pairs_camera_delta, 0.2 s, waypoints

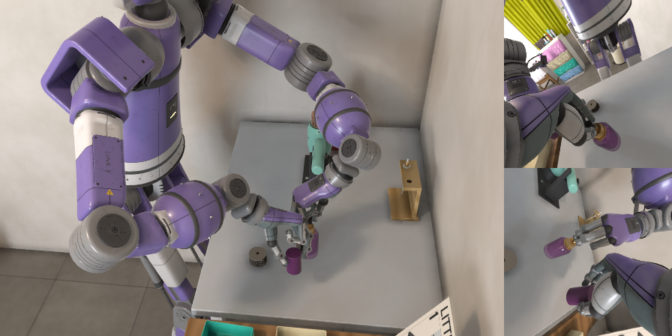R 92 192 1227, 30 93 23, 85 -37 37, 28, tips 15 22 124, 24 65 125, 6 65 125, -10 43 56. L 135 119 1323, 4 77 64, 99 -11 7, 7, tips 16 -34 123, 23 -58 125, 5 -56 124, -10 -43 56. Base. Camera 1075, -5 -76 -65

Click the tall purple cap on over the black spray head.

R: position x=+0 y=+0 z=-1 grip=-15 thumb thumb_x=+1 thumb_y=+12 thumb_z=-3 index index_x=-1 index_y=-6 index_z=-2 middle middle_x=+0 middle_y=-5 middle_z=-2 ring ring_x=+0 ring_y=-1 ring_z=+0 | L: position x=+0 y=+4 z=+3 rotation rx=+1.6 ry=+16.6 rz=+13.4 grip=-7 thumb thumb_x=+0 thumb_y=-21 thumb_z=-8 index index_x=-2 index_y=+12 index_z=-4 middle middle_x=+0 middle_y=+9 middle_z=-5 ring ring_x=+0 ring_y=-1 ring_z=+0 | base forward=+0 left=+0 turn_left=+0.0
